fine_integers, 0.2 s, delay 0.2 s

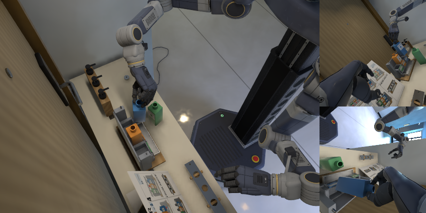R 548 -108 262, 57 24 -78, -52 84 -12, 9, tips 16 30 124, 16 63 125, 6 45 63, -10 43 56, -22 42 51. L 438 264 254, 44 -37 -82, -63 53 -57, 26, tips 15 -19 124, 15 -75 125, 6 -43 74, -10 -41 66, -21 -39 60. Base. Camera 707 345 1058, -23 -44 -87, -87 49 -1
54841,-10777,26225,-7253,23655,848,908,1623,2984,12400,1588,6271,12523,639,4512,6278,-1026,4298,5555,-2191,4154,5088,43848,26407,25429,-11735,25145,-7928,2578,1515,-1857,12437,1490,-7527,12544,617,-4343,7443,-967,-4057,6617,-2123,-3921,5989,0,0,0

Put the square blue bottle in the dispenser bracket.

56806,-11822,24365,-11488,21989,2049,0,1832,4700,11887,1828,4661,11957,636,4516,6273,-1063,4247,5605,-2117,4069,5165,43846,26413,25439,-11734,25146,-7929,2593,1518,-1839,12438,1444,-7569,12522,612,-4348,7483,-970,-4069,6613,-2097,-3917,6024,5,-3,1
